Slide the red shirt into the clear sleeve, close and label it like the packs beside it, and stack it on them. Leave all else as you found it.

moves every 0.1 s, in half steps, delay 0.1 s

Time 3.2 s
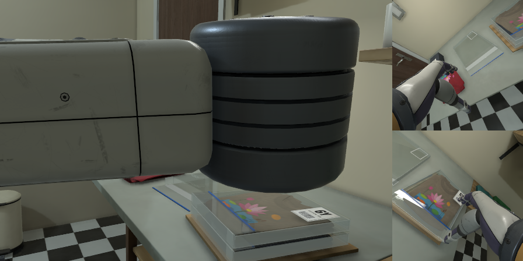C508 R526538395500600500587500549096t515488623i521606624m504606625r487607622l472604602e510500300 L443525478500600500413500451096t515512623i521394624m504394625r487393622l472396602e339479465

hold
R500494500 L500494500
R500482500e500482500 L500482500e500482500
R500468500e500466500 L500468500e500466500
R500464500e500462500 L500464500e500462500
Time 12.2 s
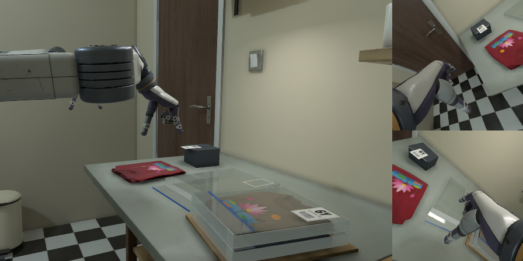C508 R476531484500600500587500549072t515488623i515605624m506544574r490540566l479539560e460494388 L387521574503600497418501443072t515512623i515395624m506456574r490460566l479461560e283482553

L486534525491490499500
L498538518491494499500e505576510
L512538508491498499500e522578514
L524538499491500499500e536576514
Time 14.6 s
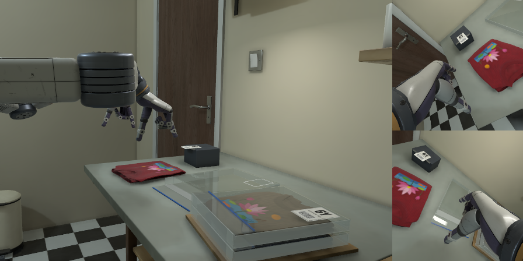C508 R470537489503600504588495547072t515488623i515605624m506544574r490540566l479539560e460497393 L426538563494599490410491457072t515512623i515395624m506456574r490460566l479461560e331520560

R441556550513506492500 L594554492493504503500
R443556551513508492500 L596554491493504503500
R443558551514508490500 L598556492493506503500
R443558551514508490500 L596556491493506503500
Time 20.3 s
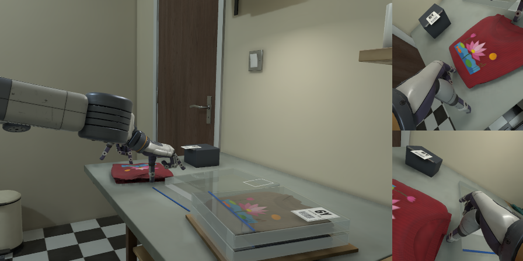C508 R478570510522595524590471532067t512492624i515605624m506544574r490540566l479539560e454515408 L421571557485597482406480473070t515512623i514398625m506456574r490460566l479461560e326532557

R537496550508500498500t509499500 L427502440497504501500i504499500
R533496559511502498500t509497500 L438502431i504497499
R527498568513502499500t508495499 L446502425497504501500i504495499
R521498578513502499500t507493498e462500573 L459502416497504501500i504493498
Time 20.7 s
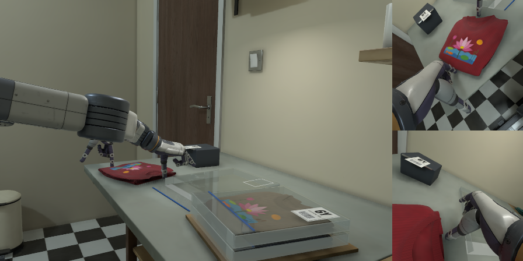C508 R487570520523593529590468530064t515495625i515605624m506544574r490540566l479539560e451516415 L406571545485597482405480474068t515512623i515401625m506456574r490460566l479461560e310528558

R512498584513502499500t507491498e453496577 L472502410497504501500i504492498
R503496580513502499500t505490497 L488500419i503492497
R500496567511502498500t504489497 L498498434500504500500i502490496
R509494544t502489496 L490496460i501490496
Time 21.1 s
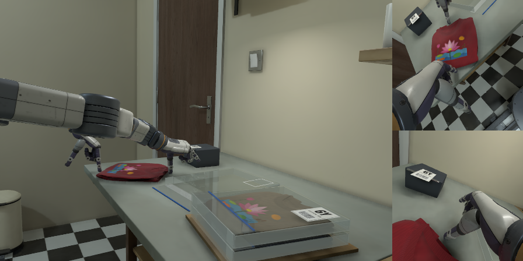C508 R490569535525590536590465527066t519493625i515605624m506544574r490540566l479539560e443516429 L400571529484597481405479476069t515512623i518400626m506456574r490460566l479461560e306527558

R522488521t500490496 L480490482t500495501i499497499
R517468504t498495498 L482480498498500499500t500494502i497507502m500500499r500500499l500500499
R504444498t495502501 L493470503t500483504i498520504m500500497r500500497l500500497
R494418494499502502500t496505502 L504456505t500499500i499501500m500500501r500501500l501500500
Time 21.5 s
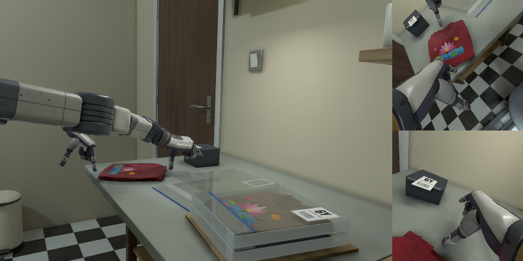C508 R493565539525589538589464526077t519482621i515605624m506544574r490540566l479539560e438516435 L397569525484597481405480477063t515507625i516401626m506456574r490460566l479461559e304526558

R485404490498502503500t497505502 L507446507i499493498m500500501r500500501l500500501
R468402479496502507500 L516440515501500498500
R450414467493504510500 L526444526500502496500
R432440454490506512500 L537460538502502494500
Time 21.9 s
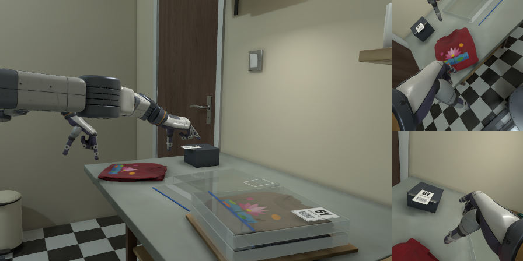C508 R489547536523590536591467525072t515488623i515605624m506544574r490540566l479539560e444506431 L399558528485597482405481477064t515507624i515399625m506456574r490460566l478461560e306524559

R419464445489506514500 L546478547503504492500
R412482441487508516500 L550492552503504492500
R410488440488508518500 L552498553501504491500
R410492440487508520500 L551502554501502491500
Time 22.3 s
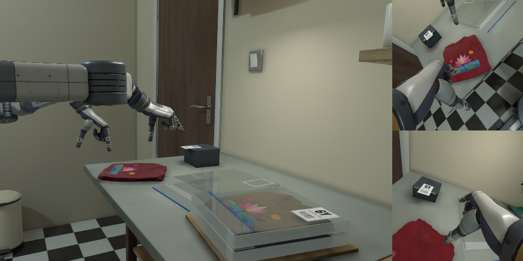C508 R472540525516595528595477522071t515488623i515605624m506544574r490540566l479539560e449498423 L409554537489598483403486480064t515507624i515399625m506456574r490460566l478461560e312525559

R409492438487510520500e509492482 L552504553504502491500
R409492438488510518500e507494485 L550504552504502491500
R409494438490510520500e505498489 L552504553503504492500e532506499
R410504440490510520500e505502489 L551506554503504492500
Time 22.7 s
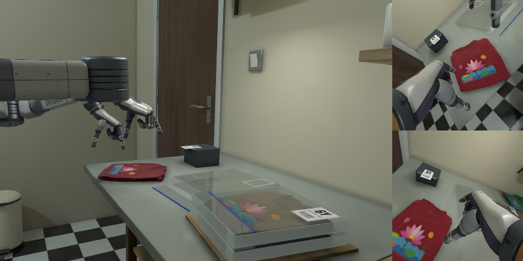C508 R454538512506598521598490517071t515488623i515605624m506544574r490540566l479539560e452496419 L419555547495599484402492481064t515507624i515399625m506456574r490460566l478461560e318527559

R414518442490510520500e503514495 L552508553503504492500e534508496
R429548452491508518500 L549518549501502491500
R446576465493506515500 L546524547501502491500
R466604478495504508500 L532540535502502494500
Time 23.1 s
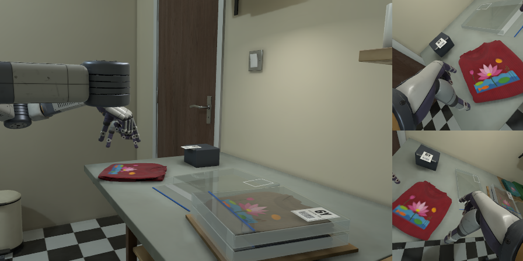C508 R438543501495599515599503512071t515488623i515605624m506544574r490540566l479539560e452498417 L430557558500599485401497484064t515507624i515399625m506456574r490460566l478461560e325529558

R483606489497502505500 L521544523
R492592495 L510542511502500497500
R495570497 L504532505
R497538498 L502518501
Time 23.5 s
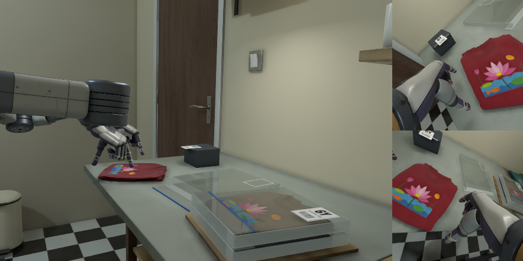C508 R434562499492599513599506510071t515488623i515605624m506544574r490540566l479539560e452508417 L434565562502599486401500485064t515507624i515399625m506456574r490460566l478461560e329532556

hold
R500502500
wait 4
R499498502
hold
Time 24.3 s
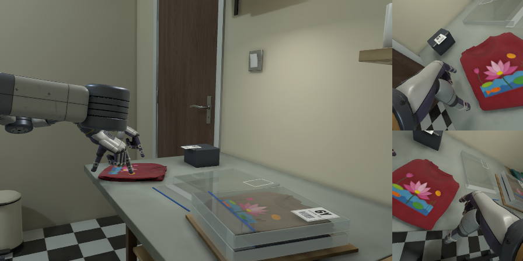C508 R434566499492599513599506510071t515488623i515605624m506544574r490540566l479539560e452511416 L434566562503599486401500485064t515507624i515399625m506456574r490460566l478461560e328533556

hold
hold
R496520502500498500500 L500518496500502500500
R493538503500494500500 L502536494
R492548505500492500500 L501548491500504500500
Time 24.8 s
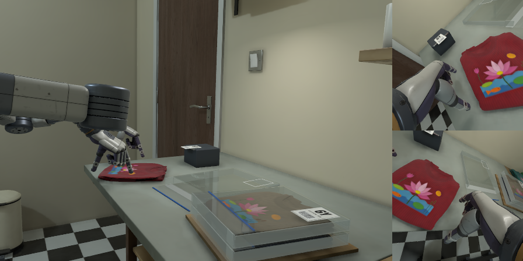C508 R434567499492599513599506511071t515488623i515605624m506544574r490540566l479539560e451511417 L434567562503599486401501485064t515507624i515399625m506456574r490460566l478461560e328533556

R495542508500492500500 L504542491500504500500
R495528516 L502528482
R496508524 L502506475
R499478516500496500500e496496509 L499478480
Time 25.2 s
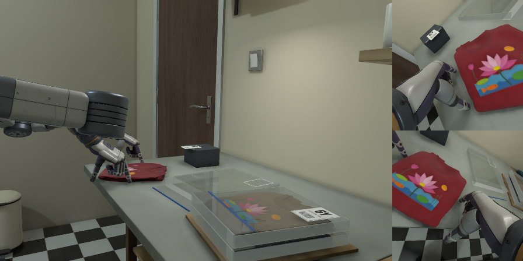C508 R432575501491599513599507515071t515488623i515605624m506544574r490540566l479539560e450515418 L434575560502599486401500487065t515507624i515399625m506456574r490460566l478461560e328537554

R500454504500492500500 L499456490
R507436490502488501500i504501500 L501438487500498500500
R511434476502484501500 L505436474500496500500i503501501
R527454451502482501500i505501500 L507454445498490499500t503501501
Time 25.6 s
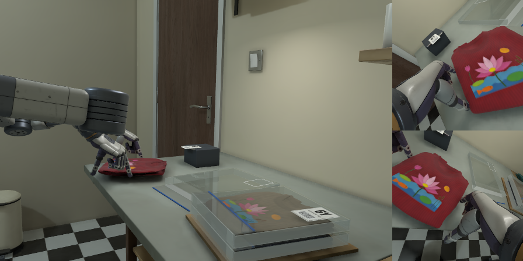C508 R433566501491599512598507520072t515488623i512605623m506544574r490540566l479539560e452510415 L434567557502599487401500486065t513507624i513399625m506456574r490460566l478461560e329534556

R540476428500482500500i505500501 L512476419498486499500i504501501
R549490413500482500500i506500501 L514492402500482500500
R550494411500480500500i506500501 L515494396500480500500e528514490
R550496411502480501500i506500501 L515496393498480499500t501494502i502504502m500500499r500500499l501500499
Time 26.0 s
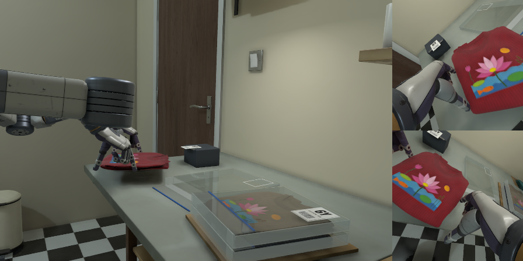C508 R440562489490599511595507529072t515488623i513606623m506544574r490540566l479539560e458507401 L436562545504599487403500476065t514508624i514399625m506456574r490460566l478461560e331535555

R550496411503480499500i507500500 L513496392498480499500t501490502i501509502m500500497r500500497l501500497
R550496411503480499500 L513498392499482502500t502489502i502510502
R550496411500480500500 L514498390499482502500t502494501i502506502m500500497r500500497l501500497
R550496411500480500500i506501500 L518498388498480499500t502500500i503501501m500500497r500500497
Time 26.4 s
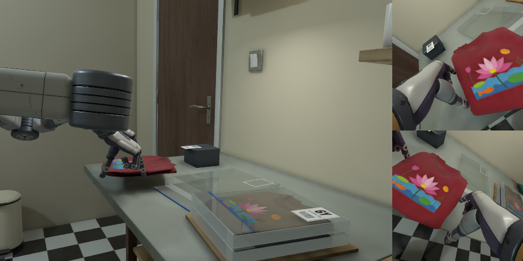C508 R450562471489599510592507540071t515488623i515605623m506544574r490540566l479539560e460505377 L438562525505599487407500462055t513500626i512404626m506456571r490460563l479461557e339539551

R550498411500480500500i506501500 L518500388498480499500t501504499i502499500m500500497l500500498
R549498410502480501500i506499501 L521498387500484500500t502504500i503498500r500499498l500499499
R546496411502480501500i505497502 L522498388500486500500t502504500r500499500
R544496410503480499500i505496502 L522498388500488500500t502503499i503496499m500500501r500499501l500500501e584514437
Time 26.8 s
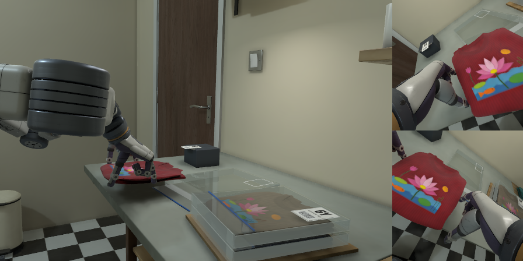C508 R460562452487599508587507549072t515488623i516605623m506544574r490540566l479539560e456504353 L441562504507599488414500449056t514502625i512405626m506456568r490460561l479460555e353545542

R542496413501480498500i505495502 L523498391498488499500t502500500i503500500e577508436
R537498424500480500500i504495502 L523498403498490499500t502495501i503505501m500500499r500499499l500500499
R530498439502484501500i504496502 L519498419500492500500t502496501i503502501m500500497r500499497l500499498
R516498465i505496501 L511498450t502497501i503499500
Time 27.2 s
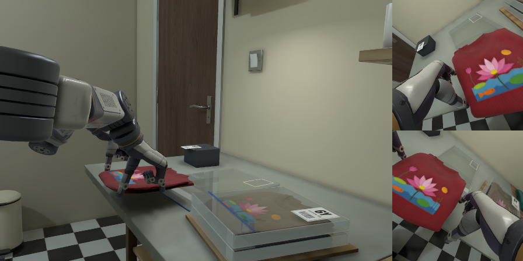C508 R470561434487599506581507559069t515488623i516600625m506544574r490540566l479539560e447502334 L445562484508599489419500441056t513503625i512407627m506456568r490459561l479460555e367548530

R503498488 L505498477t502499500m500499498l500499499
R495498504500494500500i505500500
L502500497498502499500t503498500i503499500
Ll501500499
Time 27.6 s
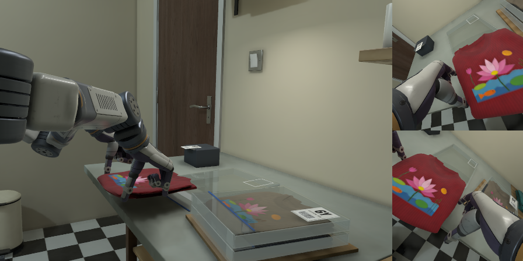C508 R472561429486599506579507561067t515488623i516596626m506544574r490540566l479539560e444502330 L446562478508599489420500439054t512502625i512408627m506456565r490458559l478459553e372548525

R493500503 Lt502500501i502497500l501500500
Lt502501500i502496499m500500501
Ri504500501 Li503495499m500501502r500500501l500501501
R498512506502498501500i504499501 L508512498t503502500m500501502l500501501
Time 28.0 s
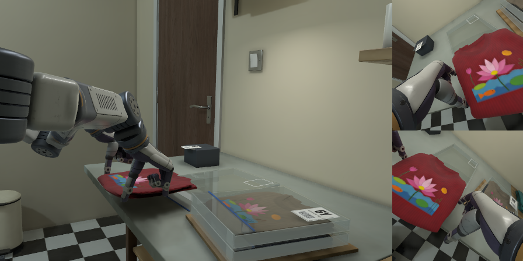C508 R472561429487599506579507561067t515488623i516597626m506544574r490540566l479539560e444502330 L447562478508599489421500439055t512502625i512407627m506455565r490458558l479459553e372548525

R503528507502500501500 L514528500500504500500m500500502r500501502l500501502
R503540507i504500500 L517540499500506500500t503502500i503495499m500500502
R503544507i504501500 L517544499t503500500i503496499r500500502
R500542507502498501500i504502500 L513542499498504499500t503498501i503499500r499500500
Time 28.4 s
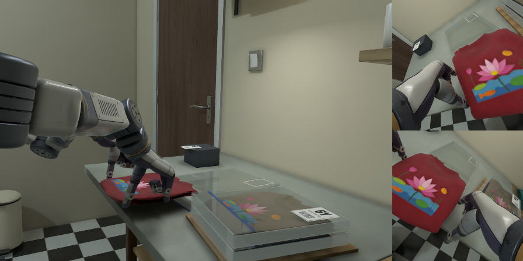C508 R473566429486599506580507560067t515488623i515596626m506544574r490540566l479539560e444503331 L448567479508599489420500440056t512502625i513407627m506456568r490459560l479460555e370550525

R499536509 L508536498i502499500m500500498r499499498l500499499
R506522513i505501500 L513522501i502498500l500499498
R514510519i505501500 L522510507t502496500i502500500m500499498
R522502524 L530502512t502495501i502503501m500499498r500499498l501500498
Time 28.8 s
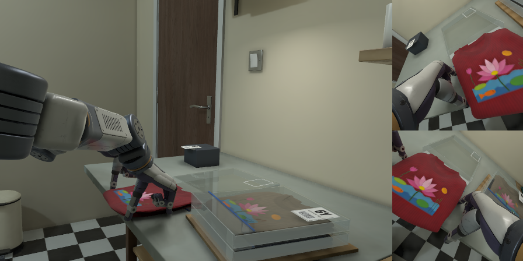C508 R475573430486599506580507559068t515488623i515598626m506544574r490540566l479539560e445506332 L450574480508599489419500441054t513501626i513407627m506456567r490458559l478459554e368552525

R525500524i505501500 L532500513m500500497r500499498l501499498e512486503
R525500524 L532498513t503501500i503501500m500500497r500499498l500499498
R524498522 L531498515i503500500m500500499r500500499
R520498510 L518496516m500500501l500501501
